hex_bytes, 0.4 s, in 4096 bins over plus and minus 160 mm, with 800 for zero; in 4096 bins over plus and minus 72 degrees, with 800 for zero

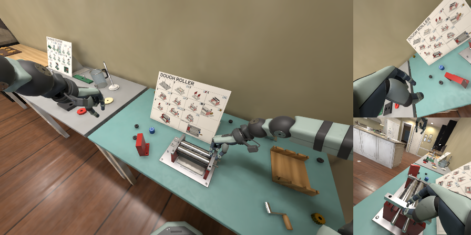R 155 499 264, -28 86 -42, -85 -2 52, 3, tips 12 27 104, 13 49 106, 6 37 53, -9 36 47. L -271 309 335, 0 100 0, -16 0 -99, 12, tips 13 -22 105, 13 -56 105, 5 -37 62, -8 -34 55. Base. Camera 1481, 0 71 70, 100 0 0

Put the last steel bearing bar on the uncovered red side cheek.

7AA7E6889800800800FFF8008008008008008008008008008008008007FC800801800800800D7F800800800800800800800800800800800800800800800
